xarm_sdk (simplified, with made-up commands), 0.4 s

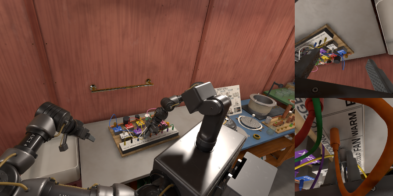R 505 -181 81, 18 52 -83, -95 32 -1, 11. L 527 230 323, 23 -48 -85, 90 43 0, 90. Camera -86 460 922, 58 -63 -51, -70 -71 7
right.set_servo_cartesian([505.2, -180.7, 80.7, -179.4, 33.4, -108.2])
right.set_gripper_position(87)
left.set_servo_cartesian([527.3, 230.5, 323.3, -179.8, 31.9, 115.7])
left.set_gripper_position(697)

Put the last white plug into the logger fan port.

right.set_servo_cartesian([505.6, -180.5, 70.2, -180.0, 32.9, -108.5])
right.set_gripper_position(311)
left.set_servo_cartesian([530.4, 230.2, 322.3, -179.7, 31.7, 115.8])
